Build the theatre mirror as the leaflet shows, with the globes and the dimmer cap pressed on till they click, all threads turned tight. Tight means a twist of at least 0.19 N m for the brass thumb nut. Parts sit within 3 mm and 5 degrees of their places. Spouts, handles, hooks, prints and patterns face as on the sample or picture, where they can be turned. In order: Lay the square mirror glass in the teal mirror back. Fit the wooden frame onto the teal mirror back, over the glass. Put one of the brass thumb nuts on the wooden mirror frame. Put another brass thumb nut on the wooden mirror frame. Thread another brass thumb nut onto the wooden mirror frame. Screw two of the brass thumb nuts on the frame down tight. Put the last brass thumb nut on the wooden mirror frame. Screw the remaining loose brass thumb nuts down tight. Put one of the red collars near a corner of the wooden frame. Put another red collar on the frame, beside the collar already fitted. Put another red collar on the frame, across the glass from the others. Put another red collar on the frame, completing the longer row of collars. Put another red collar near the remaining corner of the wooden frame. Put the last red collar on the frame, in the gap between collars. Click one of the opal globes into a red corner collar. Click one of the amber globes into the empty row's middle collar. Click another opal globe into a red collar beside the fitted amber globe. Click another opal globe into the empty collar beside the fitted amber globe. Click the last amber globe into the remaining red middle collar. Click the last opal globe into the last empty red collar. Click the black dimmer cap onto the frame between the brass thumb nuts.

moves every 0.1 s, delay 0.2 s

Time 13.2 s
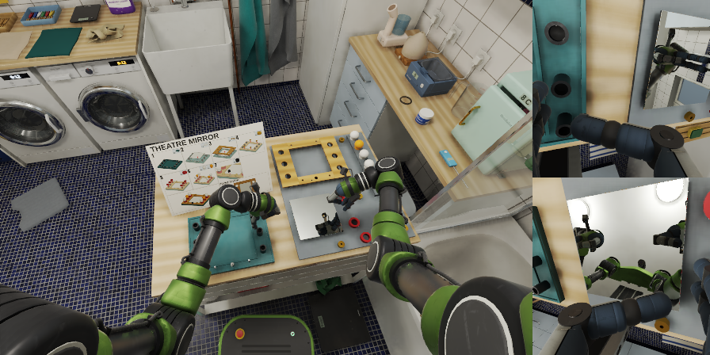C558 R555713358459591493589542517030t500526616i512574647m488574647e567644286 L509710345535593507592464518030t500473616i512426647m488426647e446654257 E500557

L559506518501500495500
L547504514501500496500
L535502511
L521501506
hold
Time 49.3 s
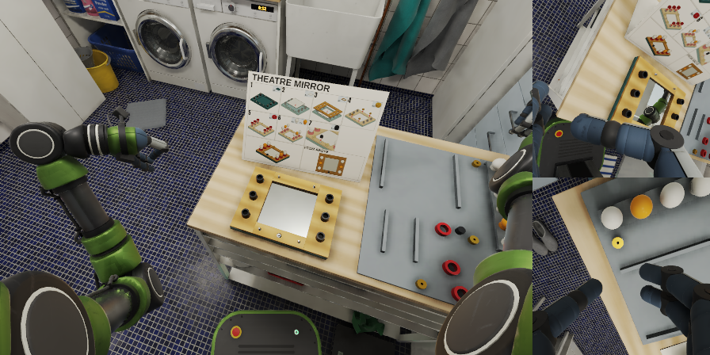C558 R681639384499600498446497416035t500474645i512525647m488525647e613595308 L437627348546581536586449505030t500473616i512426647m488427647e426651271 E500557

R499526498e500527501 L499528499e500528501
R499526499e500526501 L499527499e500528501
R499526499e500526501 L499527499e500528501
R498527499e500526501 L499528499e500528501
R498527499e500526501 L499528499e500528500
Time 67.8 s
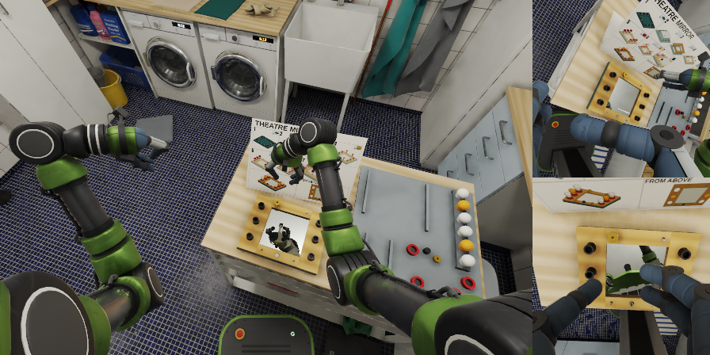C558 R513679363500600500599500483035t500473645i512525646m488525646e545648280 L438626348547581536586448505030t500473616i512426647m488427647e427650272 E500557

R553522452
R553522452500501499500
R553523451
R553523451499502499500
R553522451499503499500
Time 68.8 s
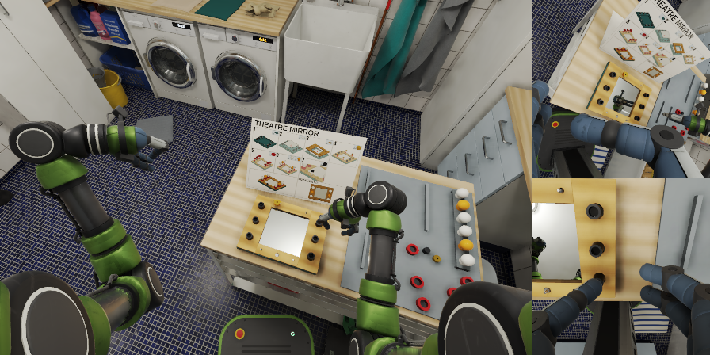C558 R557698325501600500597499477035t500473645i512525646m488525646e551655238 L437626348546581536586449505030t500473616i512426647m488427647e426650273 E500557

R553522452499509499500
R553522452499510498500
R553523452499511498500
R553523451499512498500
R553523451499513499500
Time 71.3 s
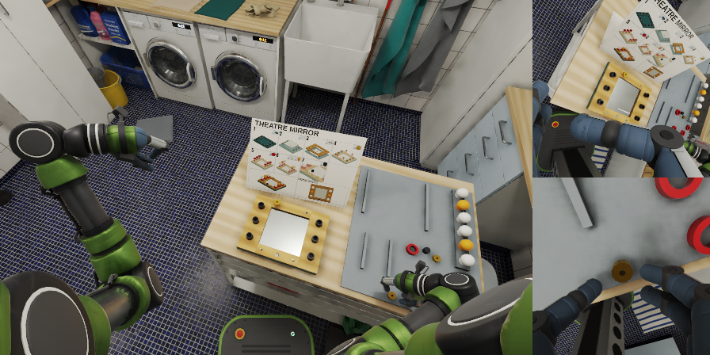C558 R601726285502600498584497446035t500473645i512525646m488525646e540654238 L437626348546581536586449505030t500473616i512426647m488427647e426650273 E500557

R500521499
R500515499
hold
hold
hold
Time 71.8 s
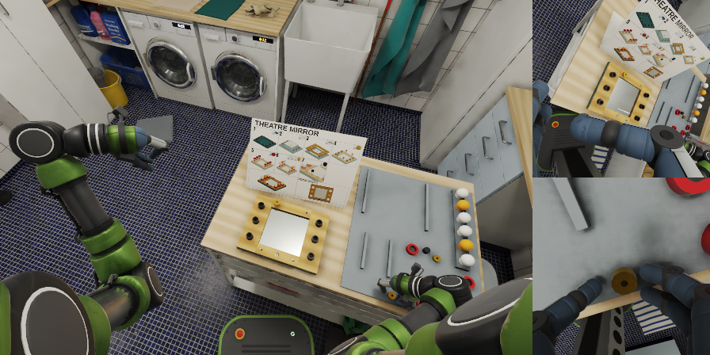C558 R601734285502600498584497446035t500473645i512525646m488525646e541655238 L437626348546581536586449505030t500473616i512426647m488427647e426650273 E500557

hold
Rt500504500i500496500m500497500
Rt500505500m500496500
Rt500505500i500496500m500496500
Rt500505500i500496500m500496500
Rt500505500i500496500m500496500
Ri500496500m500496500
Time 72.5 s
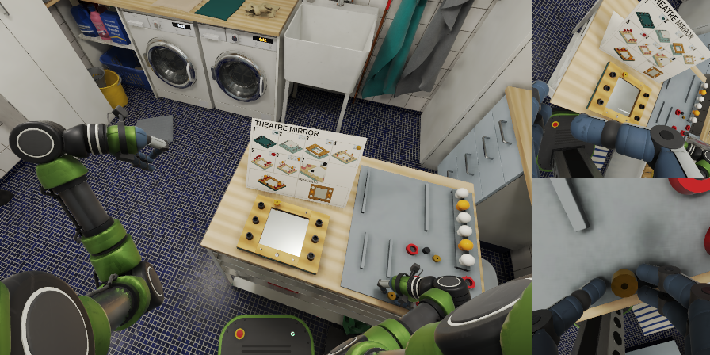C558 R601734285502600498584497446027t500478645i512522646m488521646e541655238 L437626348546581536586449505030t500473616i512426647m488427647e426650273 E500557

Rt500503499i500498500m500498500
Rt500511496i500492498m500492498
R500498499
R500488499t500507498m500495498
R497477500499500500500m500494498
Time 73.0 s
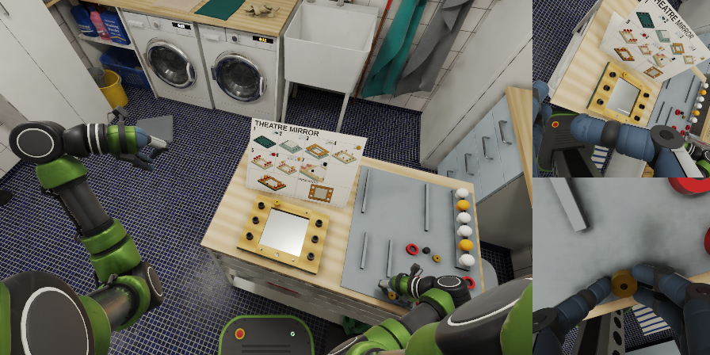C558 R601734285502600498584497446016t500485644i512518646m488517646e541655238 L437626348546581536586449505030t500473616i512426647m488427647e426650273 E500557

R486466504497500502500t500505498i500494498m500495498
R471462510494500504500t500504498i500495498m500496498
R454470516491500506500m500496499
R441481521489500507500t500505498
R433492523488500508500t500509497i500494498m500494498
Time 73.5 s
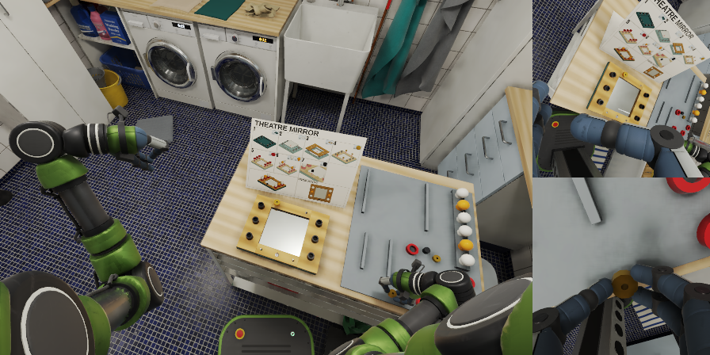C558 R596724287500600495584497446016t500484644i512517646m488516646e538654235 L437626348546581536586449505030t500473616i512426647m488427647e426650273 E500557

R431497524488501508500t500511496i500492497m500492497
R430500524490501508500i500491497
R429500524492501507500
R429501524494501505500t500509497
R428500524496500504500i500492497m500493498
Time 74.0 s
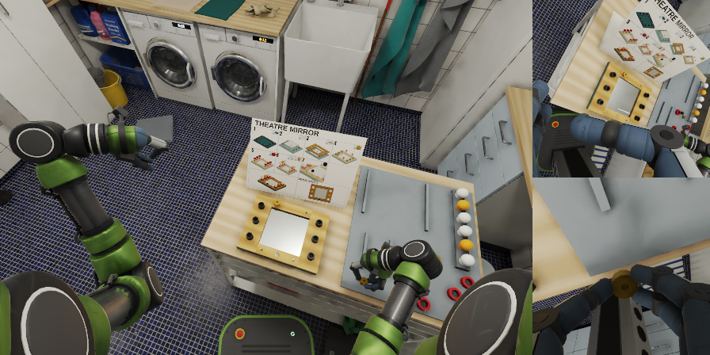C558 R570721296491597479584496446015t500485644i512517646m488516646e542653228 L437626348546581536586449505030t500473616i512426647m488427647e426650273 E500557

R428500524t500508497
R428500524500500502500i500493498
R428500524503501500500
R428500524505501498500t500507498m500494498
R428500523507500497500
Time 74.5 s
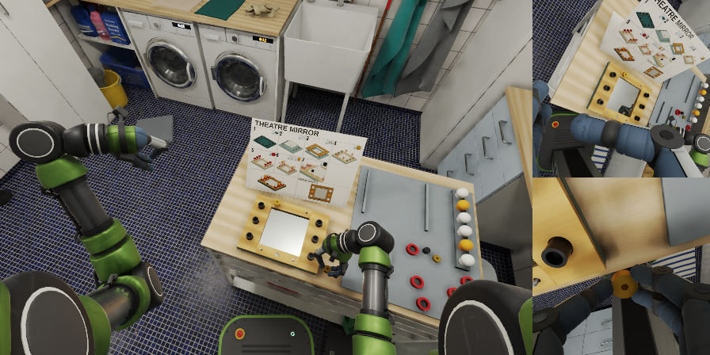C558 R542721306488596474585496447015t500485644i512517646m488516646e550654227 L437626348546581536586449505030t500473616i512426647m488427647e426650273 E500557

R428499523509500496500
R428499523511500495500t500506498i500494498
R428500523513500494500i500495498m500495498
R430502522514500493500t500505498
R435505520514500493500m500496499
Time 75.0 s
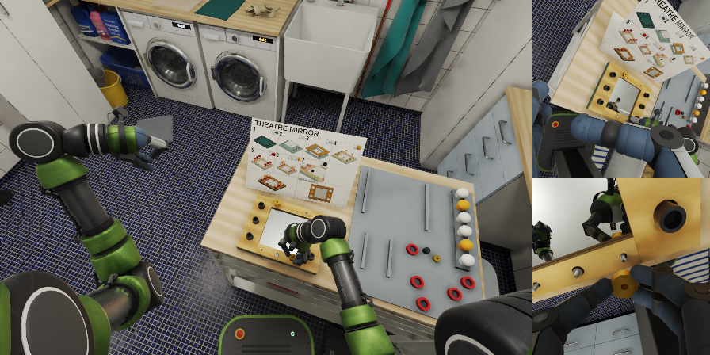C558 R513721315494598483584495446015t500485645i512517646m488516646e556655234 L437626348546581536586449505030t500473616i512426647m488427647e426650273 E500557

R450510516511500495500i500495499
R467515511508500497500t500506498
R483513505
Ri500494498m500494498
hold
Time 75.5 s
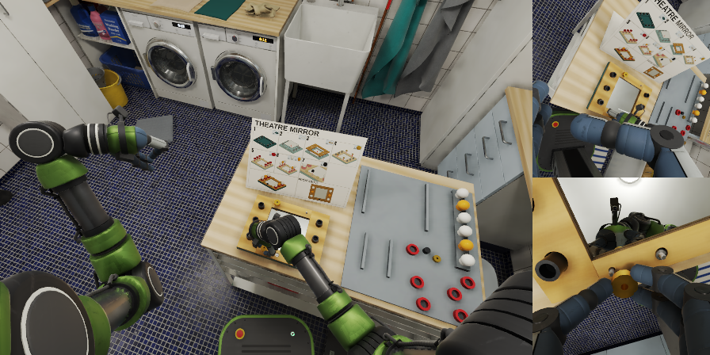C558 R493724322503600497584496446016t500484645i512517646m488516646e553655243 L437626348546581536586449505030t500473616i512426647m488427647e426650272 E500557

hold
Rt500505499m500496499
Ri500495499
hold
Ri500496499
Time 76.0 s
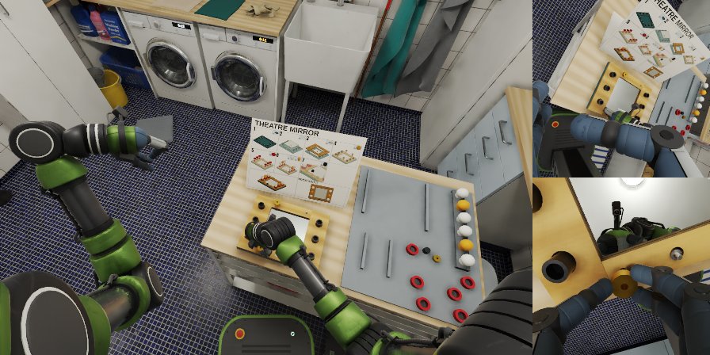C558 R491726323503600499584497446016t500484645i512517646m488516646e553655243 L437626348546581536586449505030t500473616i512426647m488427647e426650273 E500557

R501499500t500503499i500497499m500497499
Rt500502499i500498499m500498499
Rt500501499m500499499
Rt500501500i500499499m500499500
Rt500502499i500498499
Rt500506498i500496498m500496499
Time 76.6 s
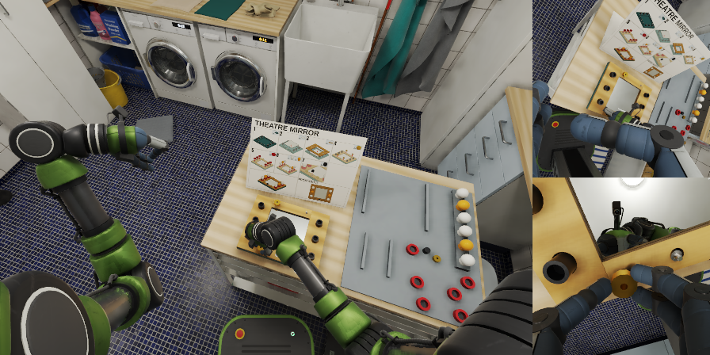C558 R492726323503600499584497446017t500483645i512517646m488517646e553655243 L437626348546581536586449505030t500473616i512426647m488427647e426650273 E500557

Ri500495499
hold
R501500499500500501500i500495499
R502502499501500502500
R502504499502500503500t500504499i500496499
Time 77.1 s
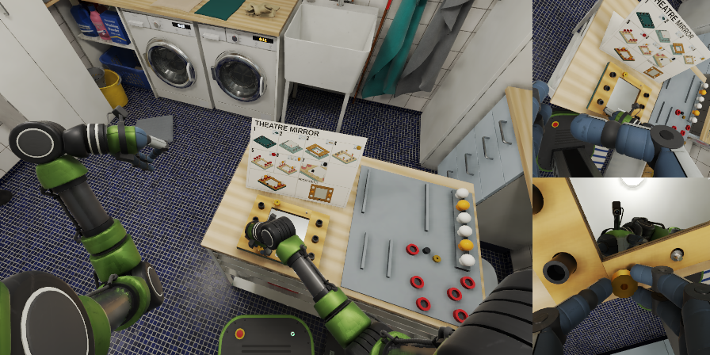C558 R492726323502600499584497446016t500484645i512517646m488516646e553655243 L437626348546581536586449505030t500473616i512426647m488427647e426650273 E500557

R501504499
R500503499m500497499
R500502498t500503499i500497499
Rm500498499
R502500497
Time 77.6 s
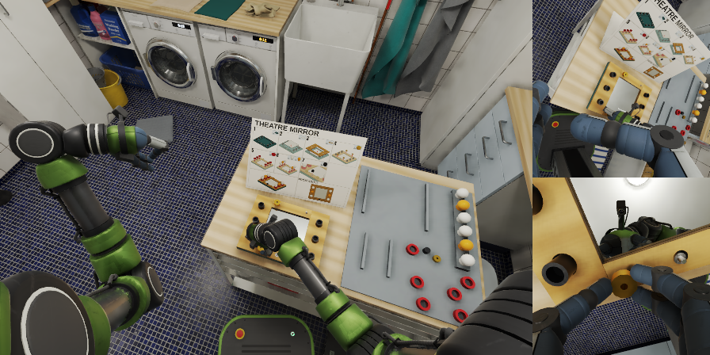C558 R492727323500600500584500446016t500484645i512517646m488516646e554655242 L437626348546581536586449505030t500473616i512426647m488427647e426650273 E500557

R502500498t500502499i500498499
R502500500
R501501500t500503499i500497499
R501504500t500505499i500496499m500496499
R500504499t500507498i500494498m500495499
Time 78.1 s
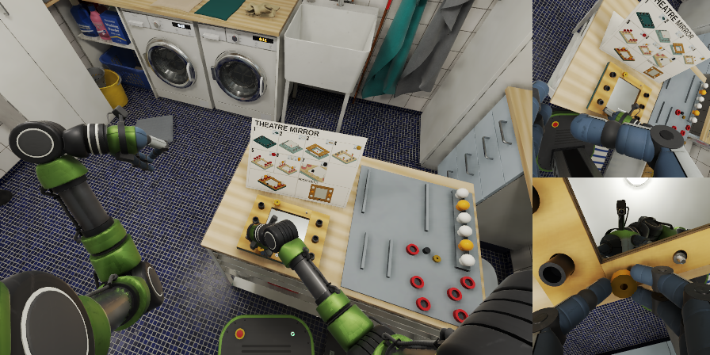C558 R492728323500600500584500446017t500483645i512517646m488516646e554655242 L437626348546581536586449505030t500473616i512426647m488427647e426650273 E500557

R500503499
Ri500496499m500496499
Rt500505498i500497499m500497499
Rt500504499i500498500m500498500
Rt500503499
hold
Rt500501500i500499500m500499500
Rt500501500
Rt500499500i500501500m500501500
Rt500497500i500503500m500503500
Rt500496500i500504500m500504500
Rt500491500i500508500m500508500
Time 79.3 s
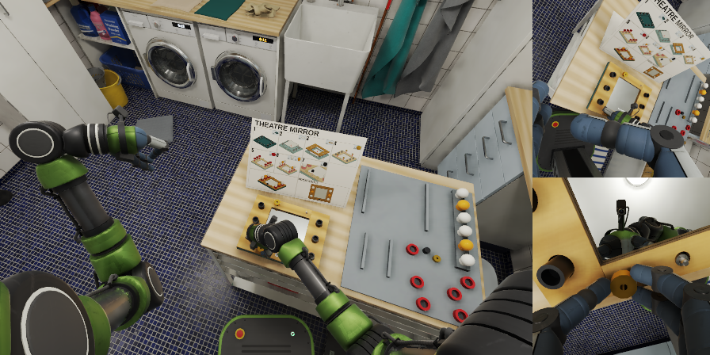C558 R492729323500600500584500446019t500482646i512518646m488517646e553655243 L437626348546581536586449505030t500473616i512426647m488427647e426650273 E500557

Rt500493500
hold
hold
hold
hold
hold
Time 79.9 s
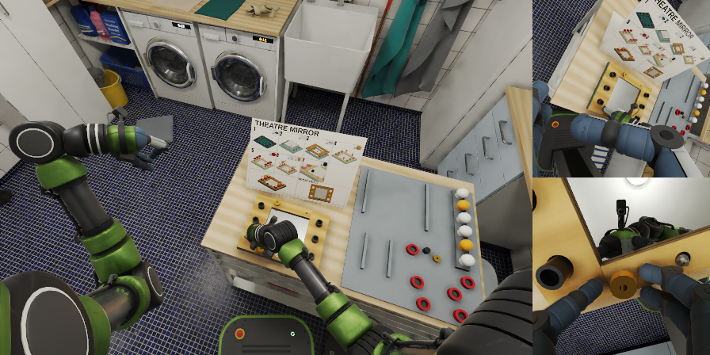C558 R492729323500600500584500446035t500474646i512525647m488525647e554655242 L437626348546581536586449505030t500473616i512426647m488427647e426650273 E500557

R501493499
R502484499
R513478498500502500500
R531479498500505500500
R549484497500509500500
R562491496500512500500
R568496495500513499500
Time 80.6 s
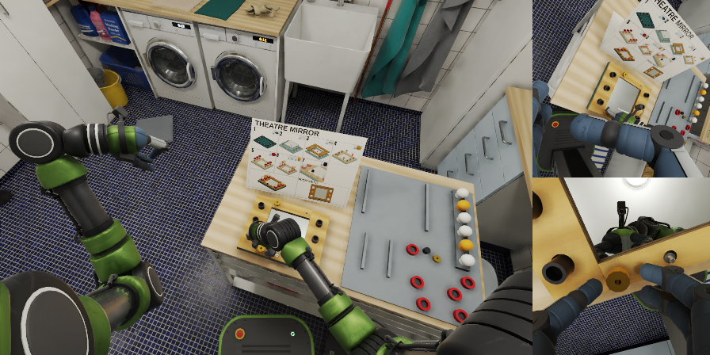C558 R497723323500600500583500444035t500474646i512525647m488525647e556655238 L437626348547581536586448505030t500473616i512426647m488427647e426650272 E500557

R571498495499513499500
R571499495499513499500
R572500496500514499500
R572500496500514499500
R572500496500514499500
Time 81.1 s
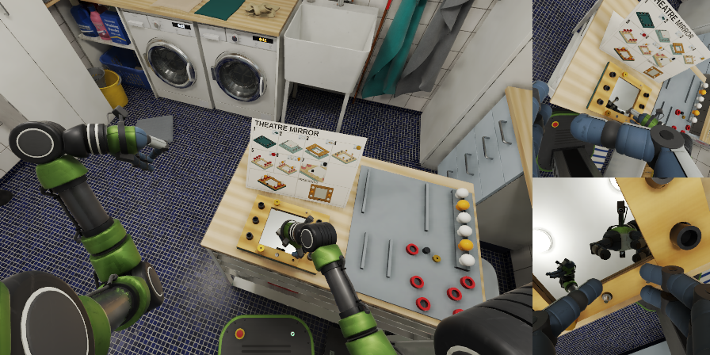C558 R523721322500600499571500430035t500474646i512525647m488525647e556653225 L437626348546581536586449505030t500473616i512426647m488427647e426650273 E500557

R572500495500513499500
R572500495500513499500
R572500495500514499500
R572500496499514499500
R573500496499514498500
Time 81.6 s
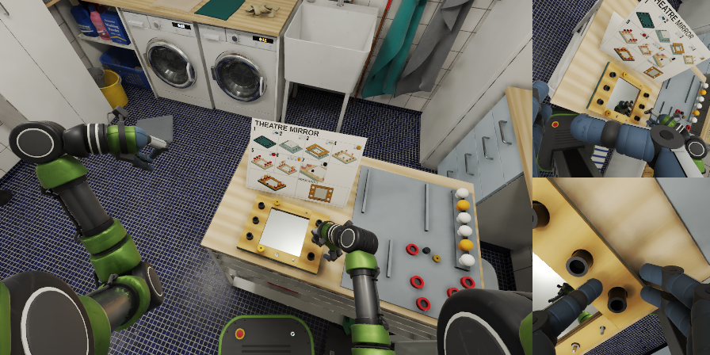C558 R549721320500600499559500419035t500474646i512525647m488525647e550653222 L437626348546581536586449505030t500473616i512426647m488427647e426650273 E500557

R573500496499513499500
R573500496500513499500
R573500496500514499500
R573500496499514499500
R573499496499514499500
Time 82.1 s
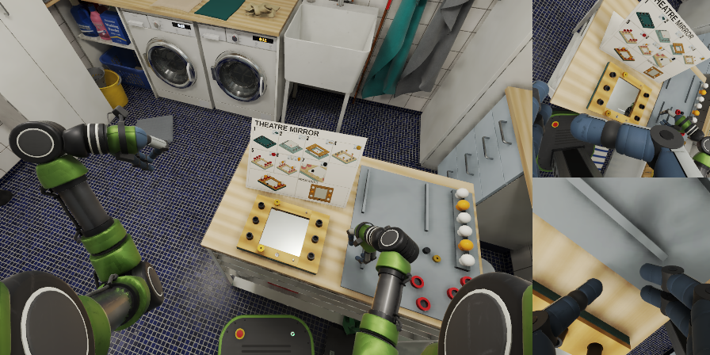C558 R580721319500600499541499409035t500474646i512525647m488525647e544654231 L437626348546581536586449505030t500473616i512426647m488427647e426650273 E500557

R573499496499514499500
R573499496499514499500
R573499496499513499500
R572499495499513499500
R572499495499513499500
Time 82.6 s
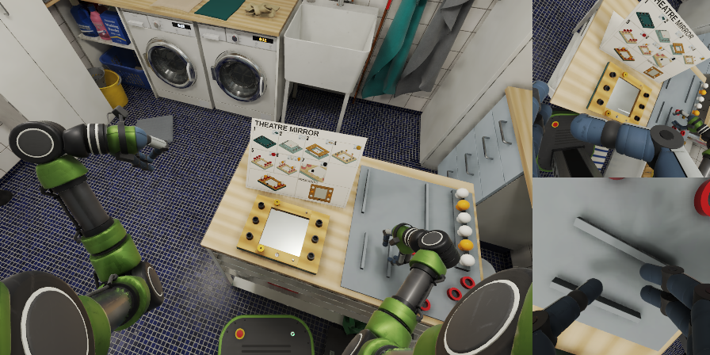C558 R608721318499600498523498403035t500474646i512525647m488525647e552655244 L437626348546581536586449505030t500473616i512426647m488427647e426650273 E500557

R572499495500514499500
R570501496500514499500
R567503496500513499500
R556507496499510499500
R540512497499507499500
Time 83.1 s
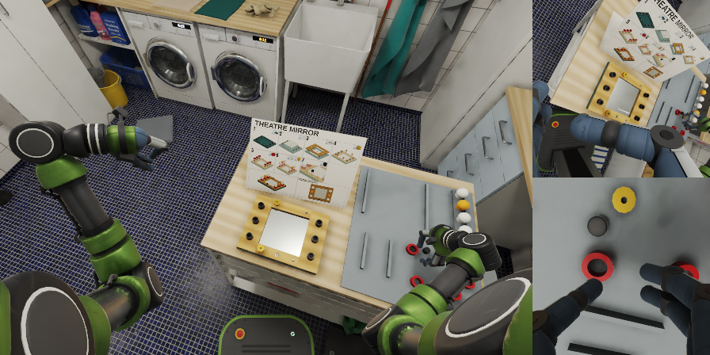C558 R637722316499600498504498400035t500474646i512525647m488525647e568654254 L437626348546581536586449505030t500473616i512426647m488427647e426650273 E500557

R523513497
R510509498500502499500
hold
hold
hold
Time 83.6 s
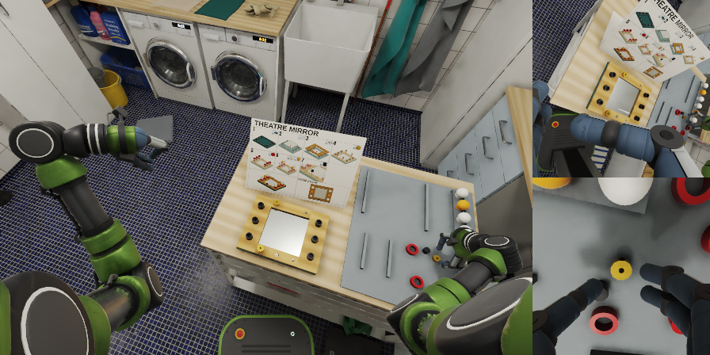C558 R650726316500600497496497400035t500474646i512525647m488525647e576651258 L437626348546581536586449505030t500473616i512426647m488427647e425650272 E500557

hold
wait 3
R498499499
hold
hold
hold
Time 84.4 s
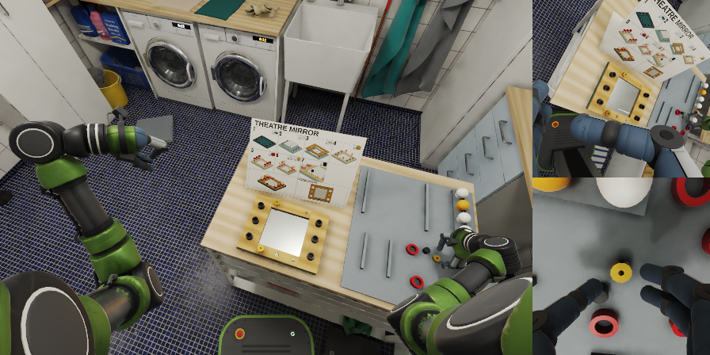C558 R650726316500600497496497400035t500474646i512525647m488525647e576651257 L437626348546581536586449505030t500473616i512426647m488427647e426650273 E500557

hold
R500508500
R500516500
R500522500
R500521500
R500515500
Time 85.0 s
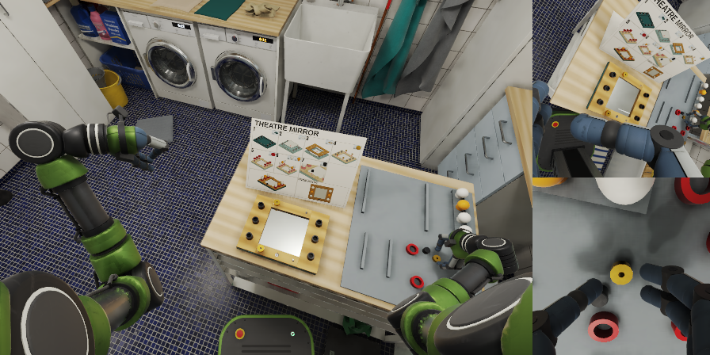C558 R650730316500600497496497400035t500474646i512525647m488525647e577651258 L437626348546581536586449505030t500473616i512426647m488427647e426650273 E500557

hold
hold
hold
hold
Rt500505500i500496500m500496500
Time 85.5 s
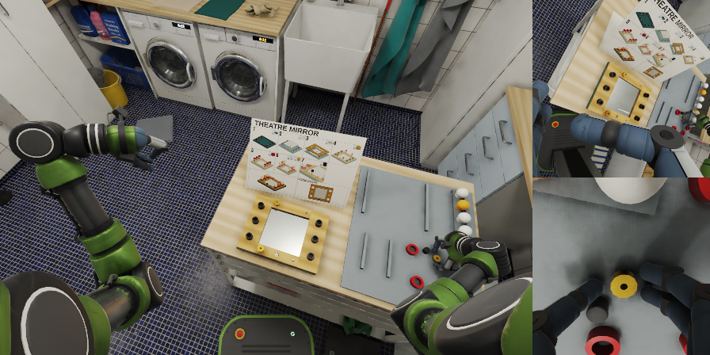C558 R650734316500600497496497400035t500474646i512525647m488525647e578651259 L437626348546581536586449505030t500473616i512426647m488427647e426650273 E500557

Ri500495500m500495500
Rt500505500
Rt500505500i500495500m500495500
Rt500504500i500495500m500495500
Rt500503499i500498500m500498500
Rt500512495i500491497m500491497
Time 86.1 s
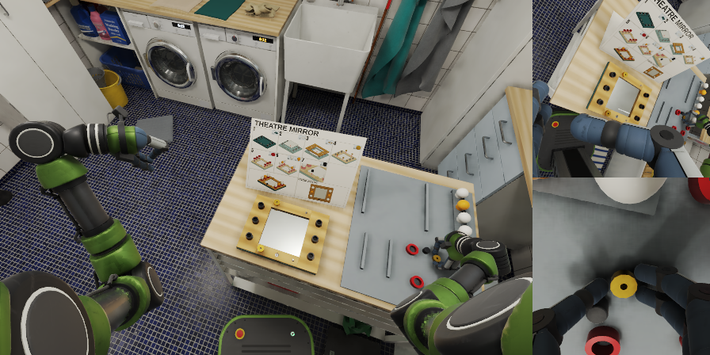C558 R650734316500600497496497400021t500481646i512519647m488519647e578651259 L437626348546581536586449505030t500473616i512426647m488427647e426650273 E500557

Rt500515494i500489496m500490496
R499498499t500513495
R499488499m500490497
R497477500
R487466504500499500500t500510497
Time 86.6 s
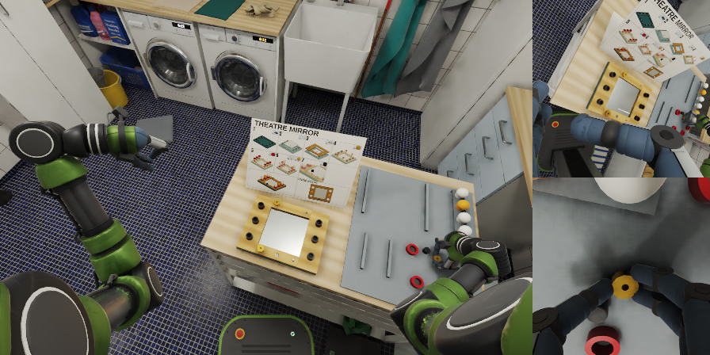C558 R650733316500600497496497400015t500485644i512517646m488516646e577651259 L437626348546581536586449505030t500473616i512426647m488427647e426650272 E500557

R473461509500497500500
R456468516500494500500
R443480520500493500500t500509497i500492497m500492497
R435491523500492501500t500507497i500493498m500494498
R433497524500491501500t500506498i500494498m500495498
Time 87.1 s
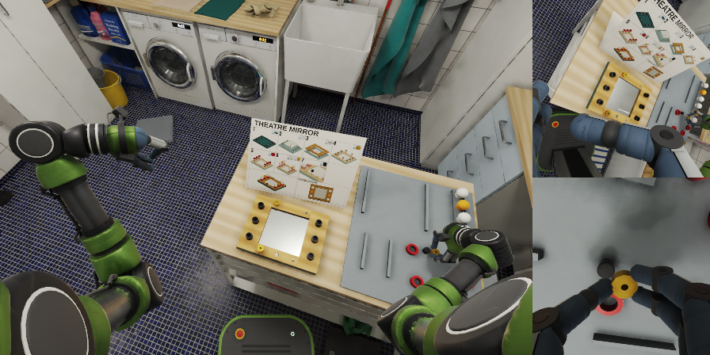C558 R639721320501600497501497400015t500485645i512517646m488516646e568653255 L437626348546581536586449505030t500473616i512426647m488427647e426650273 E500557

R433499524500491501500t500505498i500495498
R432500524501491500500
R432500524501491500500
R432499525501491500500t500507497
R432499525500491501500t500508497i500494498m500494498
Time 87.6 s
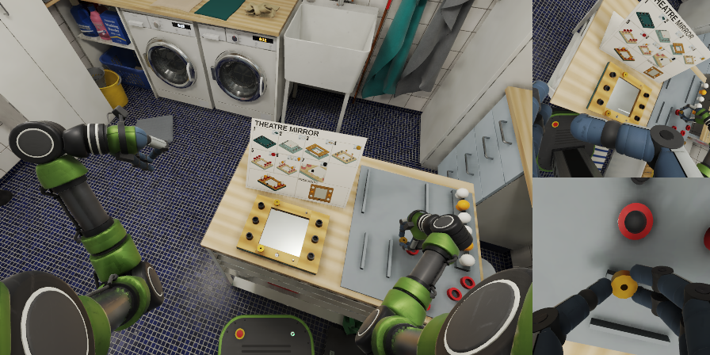C558 R612721330501600497513497401016t500484645i512517646m488516646e557655250 L437626348546581536586449505030t500473616i512426647m488427647e426650272 E500557

R432499525500491501500i500493498
R432499525500491501500t500509497i500492498m500492498
R433499524501491501500
R433500524501491501500m500492497
R433500524501491501500t500508497m500493497
